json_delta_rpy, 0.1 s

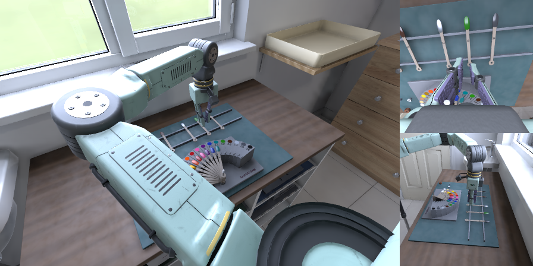R 714 -215 91, -1 0 -100, -17 -99 0, 14. Base. Camera 273 91 546, 60 -38 -70, -57 -82 -3

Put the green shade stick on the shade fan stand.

{"arm": {"position": {"x": 6.7, "y": -2.8, "z": -11.1}, "rotation": {"roll": 0.0, "pitch": 0.0, "yaw": 1.7}}}
